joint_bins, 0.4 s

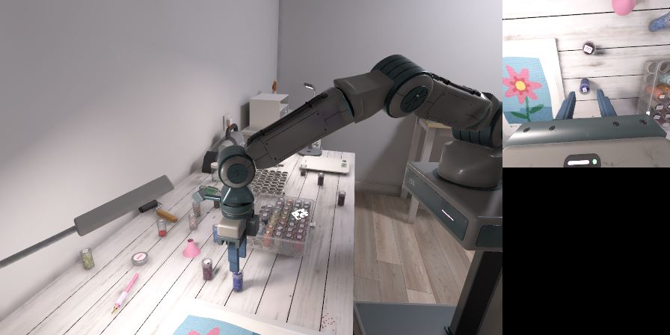R joints -33 68 -24 57 26 60 24, 685 261 835, 0 0 -100, -23 -97 0, 40. Torso joints 541. Base. Camera 630 804 1276, 4 -93 -37, -100 -5 0

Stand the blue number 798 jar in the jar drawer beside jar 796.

128 130 128 126 128 128 129 94 128 128 128 128
